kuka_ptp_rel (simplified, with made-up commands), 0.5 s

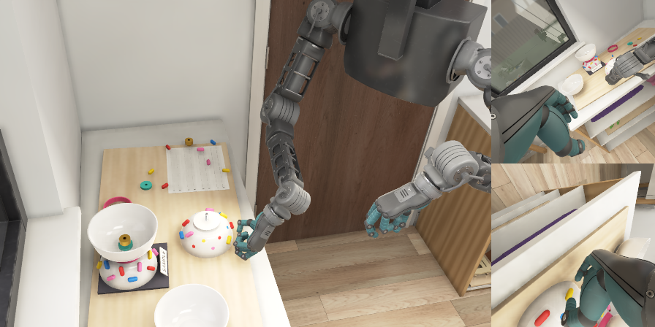R joints 31 7 -52 72 -16 -81 -17, 579 -145 55, 18 -86 -48, 70 46 -55, 20, tips 16 22 106, 17 72 108, 6 43 72, -10 40 64. L joints 32 51 -22 115 66 -79 -2, 518 242 313, 0 0 -100, -77 64 0, 40, tips 15 -19 125, 23 -74 125, 6 -74 125, -10 -40 66. Torso joints 458. Base. Camera 1408 492 1183, -62 -46 -63, -62 78 4

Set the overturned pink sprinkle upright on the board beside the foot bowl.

R: PTP_REL {A1 -0.02, A2 5.77, A3 13.59, A4 11.70, A5 25.76, A6 -16.94, A7 -9.55}
R: GRIP(20.5)
R: SET_middle({middle_x 0.0, middle_y -0.1, middle_z 0.9})
L: GRIP(39.8)
